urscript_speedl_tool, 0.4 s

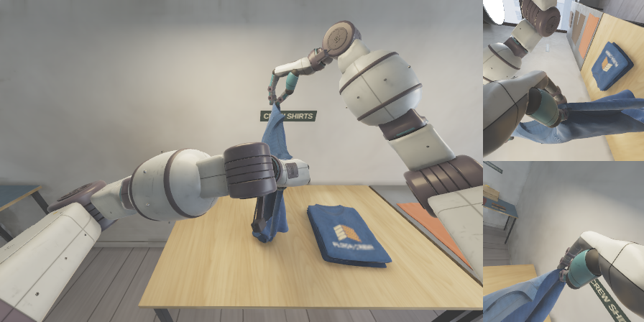R 136 91 667, -23 95 23, -71 -32 62, 0, tips 21 52 151, 31 68 155, 6 67 152. L 120 283 414, -5 62 79, -98 12 -16, 0, tips 22 -52 151, 30 -71 155, 5 -66 153. Base. Head 0 28. Camera 769, 0 47 88, 100 0 0

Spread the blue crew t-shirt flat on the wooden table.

speedl(in_tool([-0.043, 0.063, -0.001, -0.02, -0.05, -0.29]), a=5) # right
rq_move(255) # right
set_thumb([0.000, 0.000, 0.000]) # right
set_index([0.000, 0.000, 0.000]) # right
set_middle([0.000, 0.000, 0.000]) # right
speedl(in_tool([-0.107, -0.010, -0.082, 0.26, 0.32, 0.04]), a=5) # left
rq_move(255) # left
set_thumb([0.000, 0.000, 0.000]) # left
set_index([0.000, 0.000, 0.000]) # left
set_middle([0.000, 0.000, 0.000]) # left
set_base([0.000, 0.000, 0.000])
set_head([0.00, 0.00])
